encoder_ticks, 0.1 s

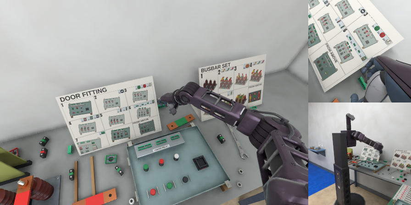R joints 51 42 -65 88 56 -51 10, 558 -135 155, -1 0 -100, 84 55 -1, 32, tips 12 9 91, 13 70 92, 5 36 62, -8 34 55, -18 33 50. Torso joints 815. Base. Head -9 49. Camera 128 -14 714, 65 -10 -75, -15 -99 0
2632,2523,1313,3054,2688,1471,2165,32,12,9,91,13,70,92,5,36,62,-8,34,55,-18,33,50,815,0,0,2048,1950,2603

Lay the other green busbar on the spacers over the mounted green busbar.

2589,2545,1331,2983,2670,1536,2173,32,12,9,91,13,71,92,5,36,62,-8,34,55,-18,33,50,815,0,0,2048,1950,2603
